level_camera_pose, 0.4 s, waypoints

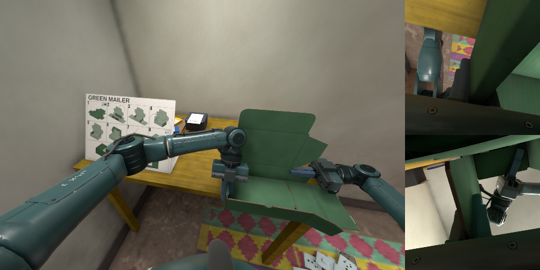R 341 403 334, -97 13 20, -20 1 -98, 3. L 80 434 250, -8 90 -43, 98 0 -18, 9. Base. Camera 1244, 0 58 82, 100 0 0
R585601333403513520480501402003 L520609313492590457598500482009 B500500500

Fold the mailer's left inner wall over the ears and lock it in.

R585602334403513520480500402000 L520616312491587452598500482007
